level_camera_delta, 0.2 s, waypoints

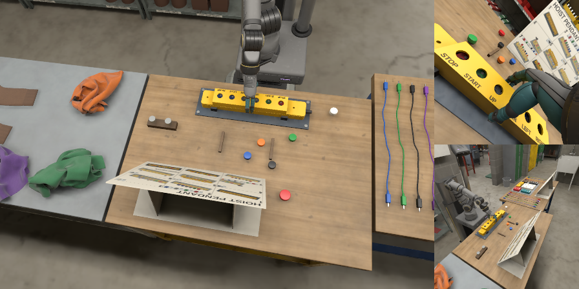R 58 978 573, 3 100 1, -17 1 -99, 69, tips 12 -2 105, 20 80 105, 6 80 105. Base. Camera 1035, -6 92 38, 100 7 0

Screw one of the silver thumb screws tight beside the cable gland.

R476465496500500500498t500500500i500500500m500500500 B499500500
